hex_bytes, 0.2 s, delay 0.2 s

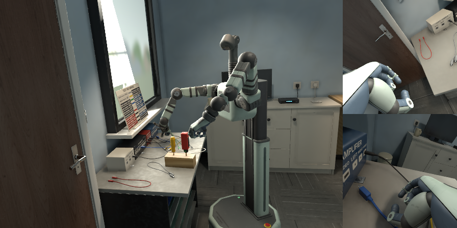R -123 707 2005, -38 87 33, 64 -1 76, 9, tips 14 24 91, 15 55 92, 5 36 62, -8 34 55. L 91 433 1155, -2 98 17, 99 0 13, 10, tips 15 -24 90, 14 -55 91, 5 -37 62, -8 -34 56. Base. Camera 739, -2 25 97, 100 8 0

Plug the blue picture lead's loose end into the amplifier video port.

9047276D895C7A657EE37800800800800800800800800800800800800800800800800800800E29800800800800800800800800800800800800800800800
